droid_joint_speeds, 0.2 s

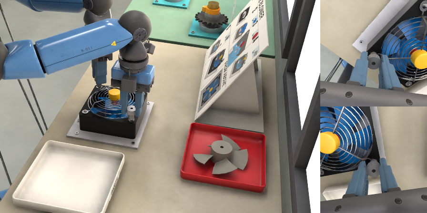R joints -21 0 104 0 -103 123, 410 -90 94, 0 0 -100, 97 -22 0, 25. L joints -35 -11 115 0 -104 -124, 314 53 95, 0 0 -100, 36 -93 0, 24. Torso joints 798. Base. Camera 434 -988 746, 4 81 -58, 100 -1 6

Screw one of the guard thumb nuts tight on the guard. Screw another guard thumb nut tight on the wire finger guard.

[0.01, 0.00, 0.00, 0.01, 0.02, 2.24, 1.00, 0.01, 0.00, 0.00, 0.01, 0.00, -2.25, 1.00, 0.000, 0.000, 0.000, 0.00]
